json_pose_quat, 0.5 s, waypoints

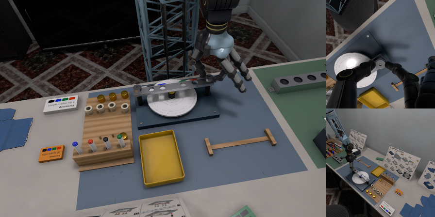R 521 -70 116, 0 1 -100, 77 64 1, 24, tips 0 -26 175, 30 123 158, 0 22 178, -30 123 158. Base. Camera 1010 -391 620, -62 18 -77, 34 94 -6
{"arm": {"position": [0.521, -0.070, 0.116], "rotation": [0.003, -0.425, -0.905, -0.006], "gripper": 0.024, "thumb": [0.000, -0.026, 0.175], "index": [0.030, 0.123, 0.158], "middle": [0.000, 0.022, 0.178], "ring": [-0.030, 0.123, 0.158]}, "base": [0.000, 0.000, 0.000]}

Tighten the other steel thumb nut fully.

{"arm": {"rotation": [0.002, -0.662, -0.749, -0.006], "gripper": 0.005, "thumb": [0.000, 0.002, 0.163], "index": [0.030, 0.108, 0.169], "middle": [0.000, -0.018, 0.157], "ring": [-0.030, 0.108, 0.169]}}
